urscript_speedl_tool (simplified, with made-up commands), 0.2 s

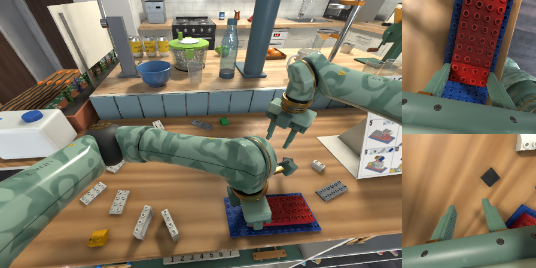R 243 351 361, -1 100 0, 70 0 -72, 45. L 129 406 167, 27 96 3, 6 1 -100, 62. Base. Head 10 42. Camera 437, 0 67 74, 100 0 0

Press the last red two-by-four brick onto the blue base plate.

right: speedl(in_tool([0.000, 0.000, 0.000, 0.00, 0.00, 0.00]), a=5)
right: rq_move(150)
left: speedl(in_tool([-0.005, -0.007, -0.002, 0.00, 0.00, 0.00]), a=5)
left: rq_move(133)
set_base([0.000, 0.000, 0.00])
set_head([0.00, 0.00])
